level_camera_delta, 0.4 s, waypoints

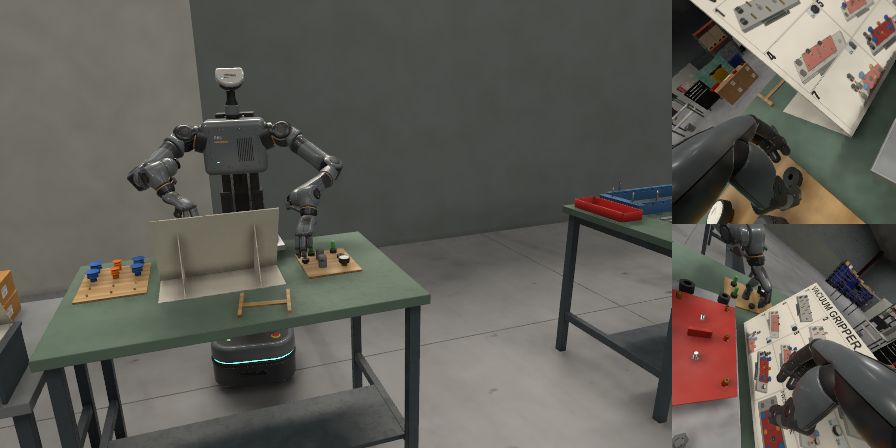R -552 510 1705, 1 100 -1, 92 -1 -38, 31, tips 17 23 123, 26 71 125, 6 71 124, -13 40 67. L -146 638 1757, 0 100 -1, 12 1 99, 42, tips 17 -17 123, 26 -76 124, 6 -76 125, -13 -40 66. Base. Camera 692, -1 29 96, 100 4 0

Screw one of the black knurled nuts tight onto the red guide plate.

R501500500500500500499t500501500i500500500m500500500r500500500 L505527499501501500501t500499500i500500500m500501500 B500500500
